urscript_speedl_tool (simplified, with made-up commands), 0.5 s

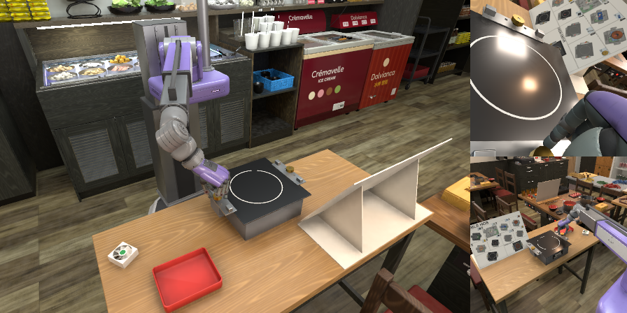R -53 553 649, -1 100 1, 99 1 -11, 11, tips 16 26 122, 15 71 123, 7 33 70, -8 29 65, -17 31 57. Base. Camera 668, 0 54 84, 100 0 0

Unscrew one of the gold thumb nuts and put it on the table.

speedl(in_tool([0.001, -0.001, -0.002, 0.01, 0.01, 2.03]), a=5)
rq_move(209)
set_thumb([-0.003, -0.006, -0.002])
set_index([0.000, 0.003, 0.000])
set_middle([0.000, 0.003, 0.018])
set_ring([-0.002, 0.003, 0.022])
set_little([-0.001, 0.001, 0.014])
set_base([0.000, 0.000, 0.000])
